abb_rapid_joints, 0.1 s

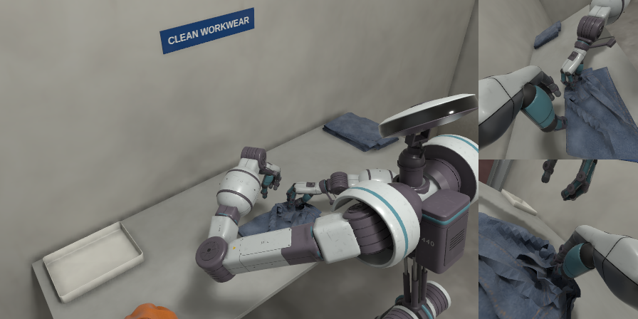R joints 29 45 -46 113 25 -27 21, 614 -76 873, 37 30 -88, 69 55 47, 0, tips 19 49 154, 34 60 154, 5 63 156. L joints 66 43 -56 112 74 -74 -12, 608 71 1038, 0 9 -100, -34 94 8, 55, tips 22 -20 153, 30 -96 155, 6 -96 155. Torso joints 549. Base. Camera -425 934 2176, 67 -46 -58, -59 -80 -4
T_ROB_R: MoveAbsJ [29.3,45.5,-45.9,113.3,25.2,-27.2,20.6], vmax, fine, tool0;
T_ROB_R: g_MoveTo 0.0;
T_ROB_R: Set_thumb [19.1,48.7,153.8];
T_ROB_R: Set_index [33.6,60.1,154.3];
T_ROB_R: Set_middle [5.0,62.9,155.5];
T_ROB_L: MoveAbsJ [65.9,42.7,-56.5,111.6,73.7,-73.8,-12.4], vmax, fine, tool0;
T_ROB_L: g_MoveTo 55.4;
T_ROB_L: Set_thumb [21.6,-20.4,153.0];
T_ROB_L: Set_index [30.2,-96.3,154.5];
T_ROB_L: Set_middle [6.0,-96.0,154.7];
Set_torso [549.4];
Set_base [0.0,0.0,0.0];

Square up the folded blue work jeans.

T_ROB_R: MoveAbsJ [31.0,46.8,-47.6,112.9,27.6,-25.3,19.3], vmax, fine, tool0;
T_ROB_R: g_MoveTo 0.5;
T_ROB_R: Set_thumb [24.6,75.4,143.3];
T_ROB_R: Set_index [28.5,45.5,147.8];
T_ROB_R: Set_middle [6.9,52.9,150.7];
T_ROB_L: g_MoveTo 55.3;
T_ROB_L: Set_thumb [21.4,-19.9,153.0];
T_ROB_L: Set_middle [6.1,-96.5,154.3];
Set_base [0.1,-0.1,0.0];
